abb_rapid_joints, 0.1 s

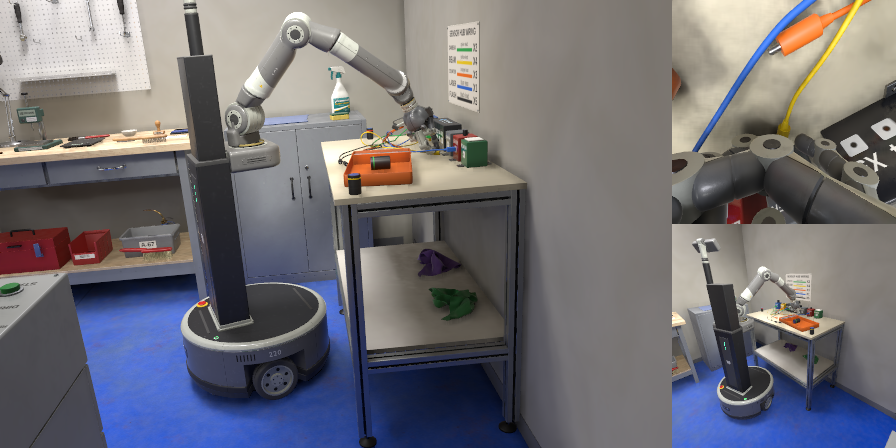R joints 52 36 29 96 -25 28 -64, 688 -311 888, 47 -9 -88, 69 66 30, 16, tips 0 -17 167, 30 -53 61, 0 22 178, -30 -54 60. Torso joints 661. Base. Camera -406 -2128 1274, 33 89 -30, 93 -37 -8
MoveAbsJ [51.7,36.5,29.5,96.1,-25.4,28.4,-63.9], vmax, fine, tool0;
g_MoveTo 15.8;
Set_thumb [0.0,-16.7,166.9];
Set_index [30.3,-53.3,61.4];
Set_middle [0.0,22.4,178.5];
Set_ring [-30.3,-53.9,60.3];
Set_torso [660.6];
Set_base [0.0,0.0,0.0];

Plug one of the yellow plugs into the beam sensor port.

MoveAbsJ [51.4,37.2,29.3,96.1,-25.6,27.7,-63.9], vmax, fine, tool0;
g_MoveTo 16.1;
Set_thumb [0.0,-16.3,166.8];
Set_index [30.3,-52.3,61.3];
Set_middle [0.0,22.5,178.4];
Set_ring [-30.3,-53.1,59.7];
Set_base [0.1,0.0,0.0];
